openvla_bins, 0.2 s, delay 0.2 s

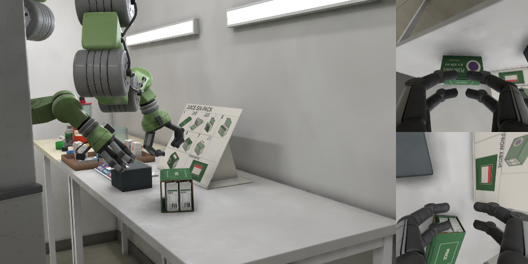R -95 64 1485, 38 88 28, 83 -46 33, 39, tips 18 -28 131, 18 28 131, -18 28 131, -18 -28 131. L -201 101 1320, 71 69 14, -8 -12 99, 12, tips 18 14 131, 18 -14 130, -18 -15 130, -18 15 130. Base. Camera 387, -2 -99 -13

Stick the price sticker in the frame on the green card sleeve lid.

129 128 127 128 128 128 81 128 128 128 128 128 128 128 128 128 128 128 128 129 128 128 128 128 129 26 128 128 128 128 128 128 128 128 128 128 128 128 112 150 131
